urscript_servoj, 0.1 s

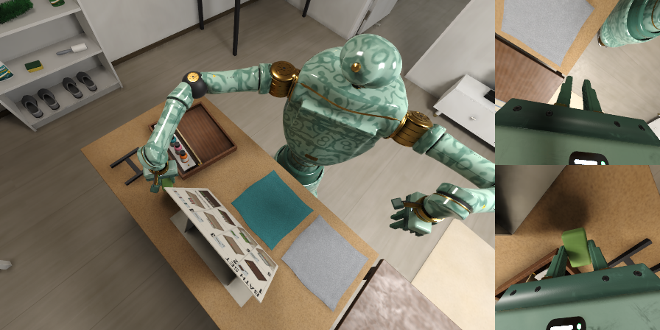R joints 97 64 -97 71 120 -95 -2, 536 -506 872, 0 -1 -100, 61 -79 1, 39. L joints 119 65 -87 123 153 -127 15, 399 284 1052, -1 0 -100, -100 1 1, 20. Torso joints 266. Base. Camera 779 -144 1745, -46 -10 -88, -39 91 10
servoj([1.6921, 1.1130, -1.6915, 1.2309, 2.0995, -1.6654, -0.0413]) # right
rq_move(164) # right
servoj([2.0693, 1.1387, -1.5199, 2.1542, 2.6642, -2.2238, 0.2634]) # left
rq_move(209) # left
set_torso([0.266])
set_base([0.000, 0.000, 0.0000])

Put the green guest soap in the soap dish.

servoj([1.6911, 1.2139, -1.6631, 1.2386, 2.1147, -1.7030, -0.1806]) # right
rq_move(178) # right
servoj([2.0687, 1.1394, -1.5198, 2.1547, 2.6630, -2.2238, 0.2627]) # left
set_base([0.000, 0.000, 0.0002])
